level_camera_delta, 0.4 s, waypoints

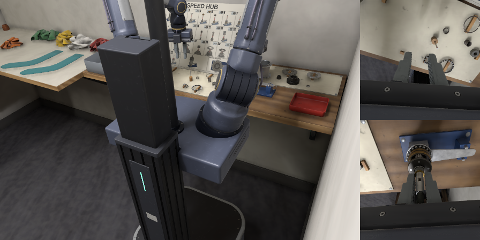R 248 550 1107, -12 97 -19, 86 0 -51, 15. L -42 525 1242, 0 100 0, 96 0 -28, 27. Base. Camera 1501, -5 58 81, 100 9 0

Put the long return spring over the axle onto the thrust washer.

R501495501501500499510 L551525485500502499500 B500500500
